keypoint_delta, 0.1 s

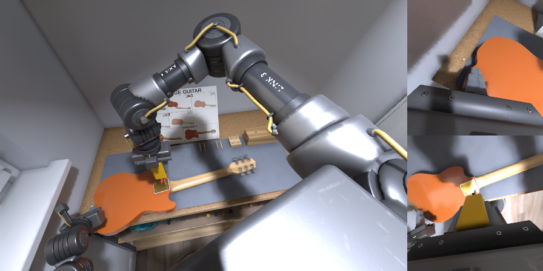R -161 518 300, 0 100 1, 98 0 18, 42. L -432 672 203, -32 70 63, 89 0 45, 0. Base. Camera 747, 0 75 66, 100 0 0

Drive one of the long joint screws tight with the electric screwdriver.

R500504500509500502489500499 L499502501502502498502502498 B500500500
